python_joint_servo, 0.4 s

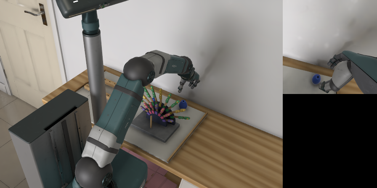R joints -92 42 79 23 26, 10 694 156, -26 2 -97, 32 95 -6, 58, tips 15 10 125, 24 83 126, 6 83 126. Torso joints 596. Base. Camera 543 -421 1075, -46 64 -62, 81 58 0
arm.servo_j([-1.603, 0.725, 1.380, 0.410, 0.447])
arm.gripper.move(0.058)
arm.move_thumb(0.015, 0.010, 0.125)
arm.move_index(0.024, 0.083, 0.126)
arm.move_middle(0.006, 0.083, 0.126)
torso.move(0.596)
base.move(0.000, 0.000, 0.000)

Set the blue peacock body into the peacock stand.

arm.servo_j([-1.623, 0.874, 1.324, 0.320, 0.457])
arm.gripper.move(0.059)
arm.move_middle(0.006, 0.084, 0.126)
